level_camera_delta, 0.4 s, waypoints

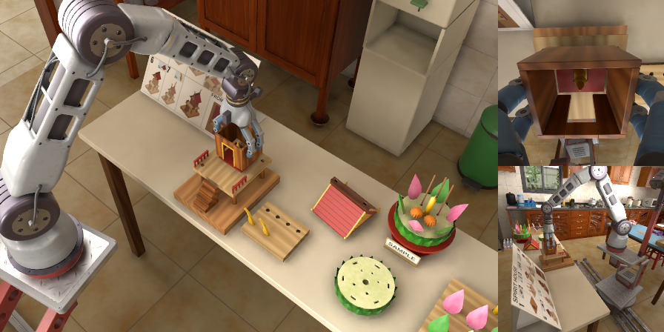R -22 1013 933, 0 100 1, 76 1 -65, 93, tips 19 -55 147, 18 54 147, -18 54 147, -18 -55 147. Base. Camera 1997, 0 77 64, 100 -1 0

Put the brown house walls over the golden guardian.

R503508500499500507485t500518500i500473499m500472499r500529499 B500500500
